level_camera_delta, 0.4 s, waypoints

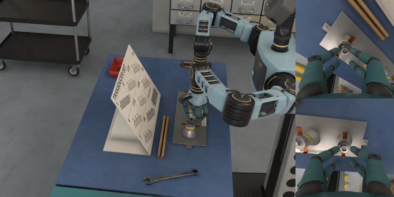R 246 1075 1624, 0 100 0, 2 0 100, 24, tips 18 -20 131, 19 20 131, -19 20 131, -19 -19 131. L 213 1076 1394, 0 100 0, -55 0 84, 23, tips 19 20 131, 19 -20 131, -19 -20 131, -19 19 131. Base. Camera 1164, 1 58 82, 100 -2 0

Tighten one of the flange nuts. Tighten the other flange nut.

R489500516500366500501t500499500i500501500m500500500r500500500 L482500508501366500501t500500500i500500500m500500500r500500500 B500500500
